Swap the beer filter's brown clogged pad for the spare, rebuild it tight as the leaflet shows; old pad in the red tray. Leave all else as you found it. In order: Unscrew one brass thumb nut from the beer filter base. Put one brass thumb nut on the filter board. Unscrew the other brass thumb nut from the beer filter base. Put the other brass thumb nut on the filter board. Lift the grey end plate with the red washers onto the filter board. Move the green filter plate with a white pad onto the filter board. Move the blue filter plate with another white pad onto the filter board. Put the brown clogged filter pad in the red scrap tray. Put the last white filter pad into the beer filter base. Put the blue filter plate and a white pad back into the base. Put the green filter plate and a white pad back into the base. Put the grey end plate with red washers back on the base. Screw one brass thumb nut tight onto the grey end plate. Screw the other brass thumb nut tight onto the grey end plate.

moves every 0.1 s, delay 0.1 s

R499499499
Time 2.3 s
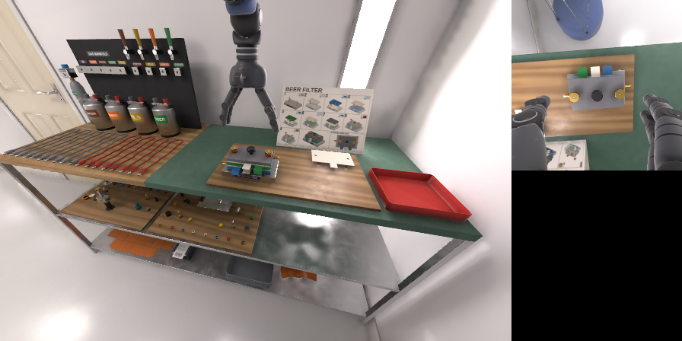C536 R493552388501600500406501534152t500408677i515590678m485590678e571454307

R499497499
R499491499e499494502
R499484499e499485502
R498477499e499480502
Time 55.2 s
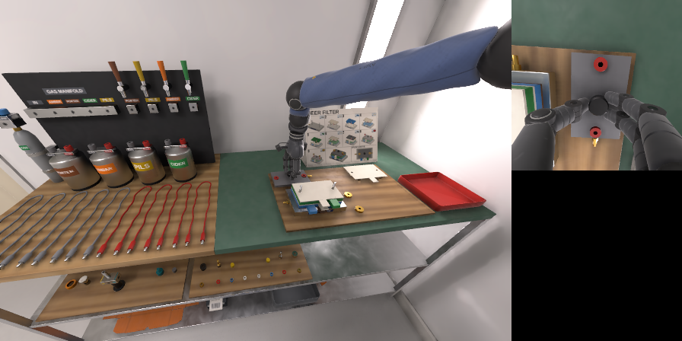C536 R539621409500600500486500599022t500477676i515522678m485522678e606499329

hold
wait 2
Rt500512496i500490497m500491497
Rt500499500i500499500m500499500
R498497499t500499500i500501500m500501500
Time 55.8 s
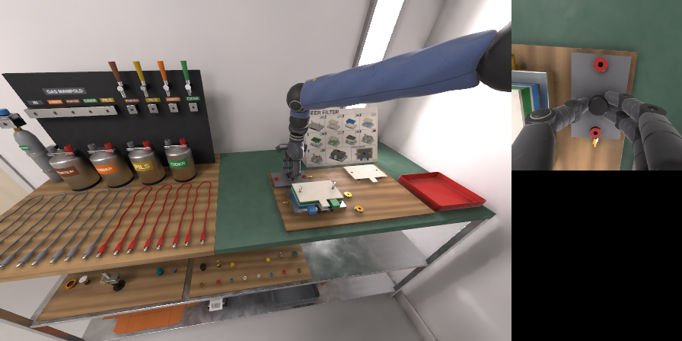C536 R540622409500600500486500599022t500477676i515523678m485522678e607500329

R498494499t500498500i500503500m500503500
R498483499t500497500i500504500m500504500
R499470499t500493500i500508500m500508500
R499457499t500485500i500515500m500515500e494478491
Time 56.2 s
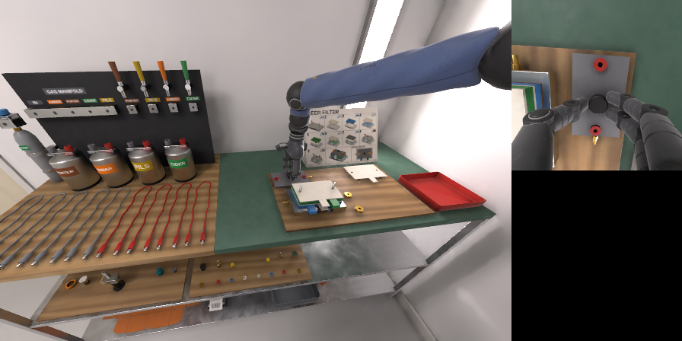C536 R539619409500600500486500599029t500474677i515526678m485525678e607498328

R500452496t500479500i500521500m500521500e494474488
R503459483t500475500i500525500m500525500e506477484
R509471467t500474500i500526500m500526500e521483480
R514486456t500474499i500526499m500526499e531489477
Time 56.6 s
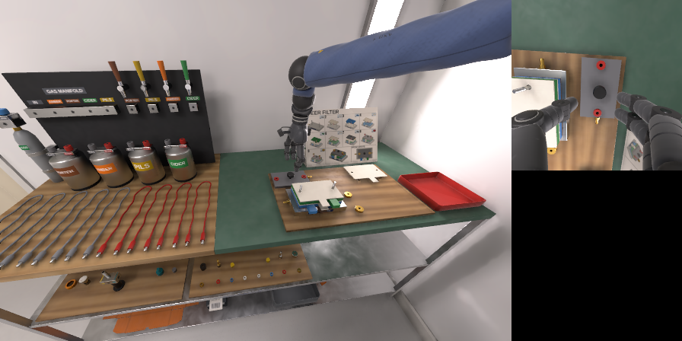C536 R540602407500600501486499599073t500452677i515547679m485547679e608487322

R515495450i500517499
R515499448
R513501450t500497500e532499477
R510512459
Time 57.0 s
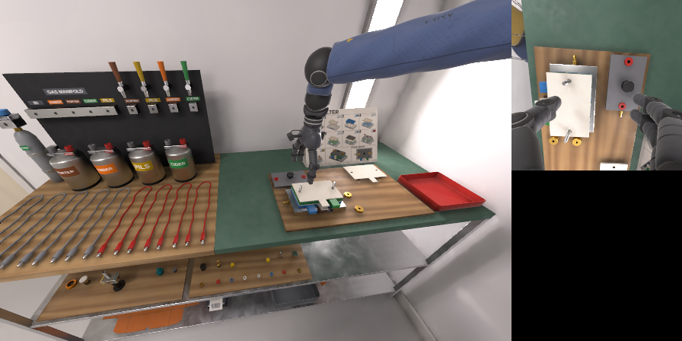C536 R547598387500600501486499599123t500427676i515572678m485572678e623484311

R507523471
R504526485
R501521495
R499511499
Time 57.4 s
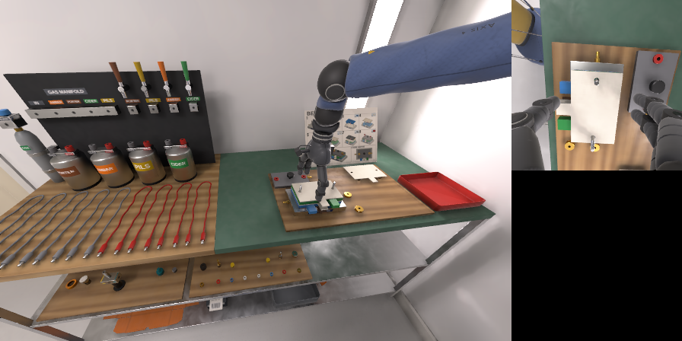C536 R551606374500600501486499599124t500425676i515572678m485572678e632487307

hold
R498498498
hold
hold
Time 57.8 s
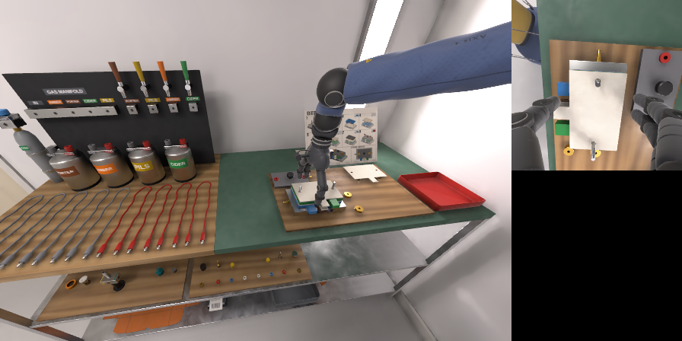C536 R551609374500600500486500599124t500425676i515572678m485572678e632489308

hold
R499507500t500508500i500495500m500494500e499503503
R499513500
R499513500t500505500i500495500m500494500
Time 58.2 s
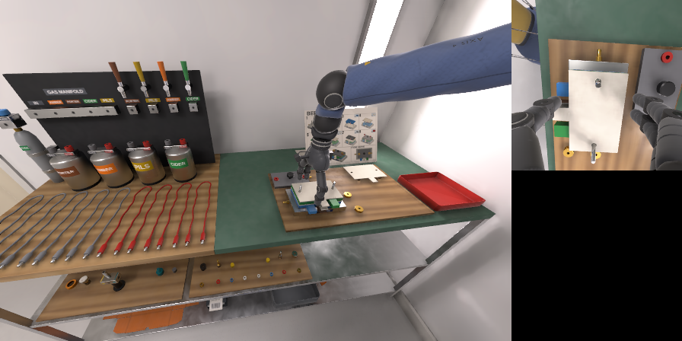C536 R551611374500600500486500599117t500430677i515570678m485570678e632489308

R499510500i500495500m500494500
Ri500495500m500494500
R499500499t500501500i500495500m500494500
Rt500503500i500495500m500494500
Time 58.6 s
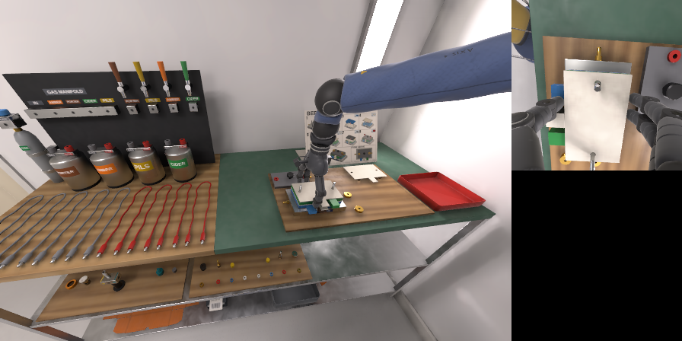C536 R551615374500600500486500599107t500432677i515563678m485561678e632492310

Rt500504500i500495500m500494500
R499499499t500504500i500495500m500499500
Rt500499500i500495500
Rt500501500i500499500m500498500
Rt500509501i500494501m500492501
Rt500517500i500488500m500486500
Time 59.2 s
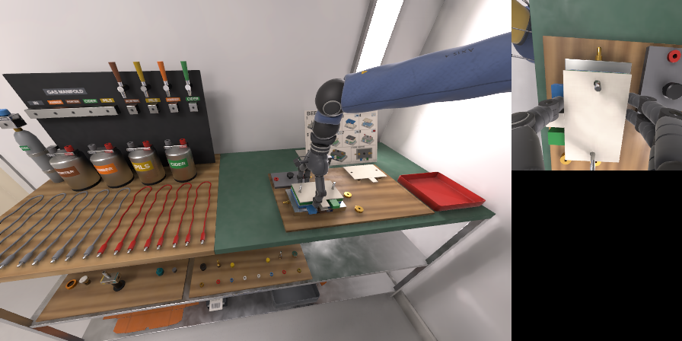C536 R551615374500600500486500599102t500434676i515559678m485560678e632492310

Rt500522500i500483500m500482500
Rt500521499i500483499
R499496499t500523499i500482499m500481499
R499493499
R499486499i500482499
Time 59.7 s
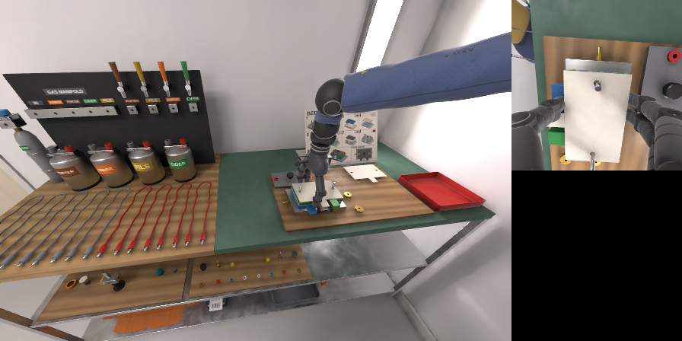C536 R551615374500600500486500599098t500437677i515558678m485558678e632492310

R498479499
R498470499e496484492
R498466499e495481490
R498468499
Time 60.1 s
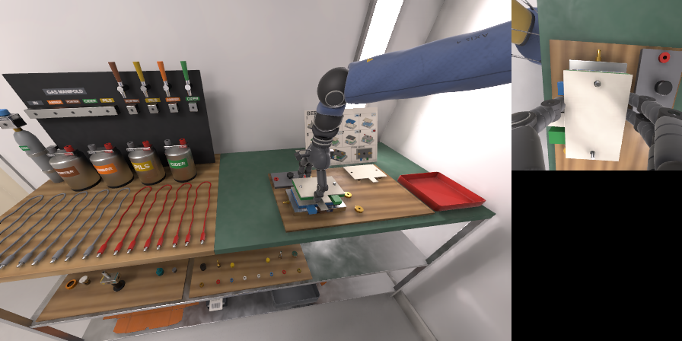C536 R551607374500600500486500599098t500437677i515558678m485558678e632487307

R500473501
R506479509500499499500
R512485517499498500500
R520493527499498500500e497500503
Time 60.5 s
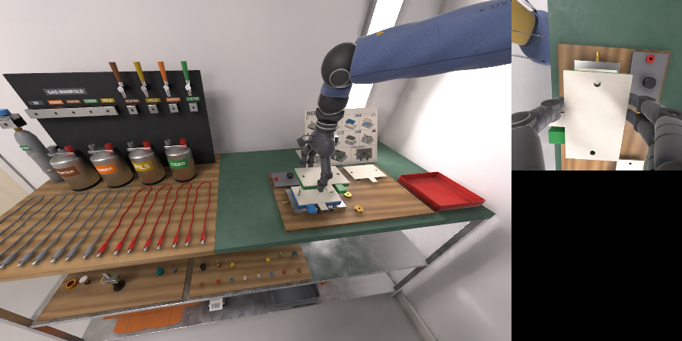C536 R552595375500600501485499599098t500437677i515558678m485558678e631482303

R527500535500497499500e495503506
R529503539501497499500e494506509
R529503539501497499500e494508511
R529502539501497499500e492508512
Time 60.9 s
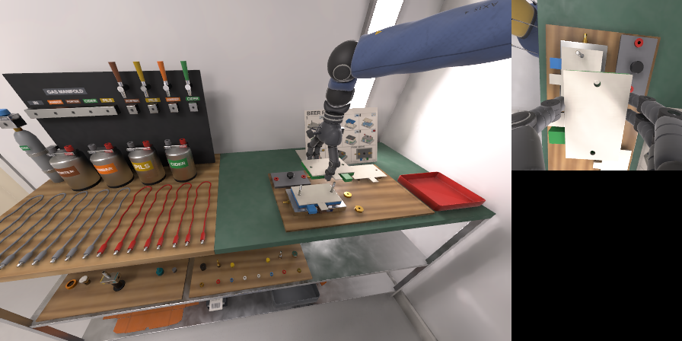C536 R563595389500600499481501598098t500437677i515558678m485558678e629482305

R529502539501496499500e490508514
R529504539501496499500e489510516
R527507536501497499500e489512517
R520522526e494519516
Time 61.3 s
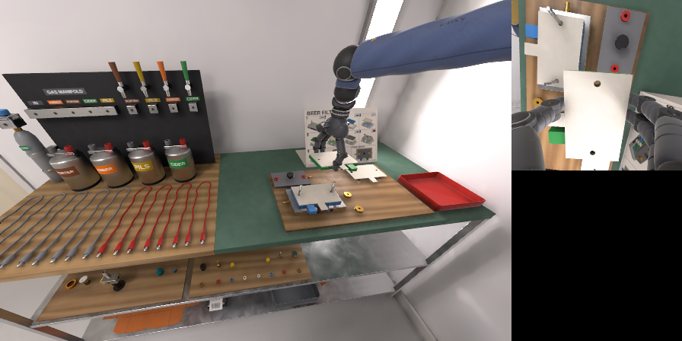C536 R576597407499600499476501597098t500437677i515558678m485558678e625486311

R511537515501499499500e500525516
R504546506e505529514
R500547501e507529512
R498540498e506525510
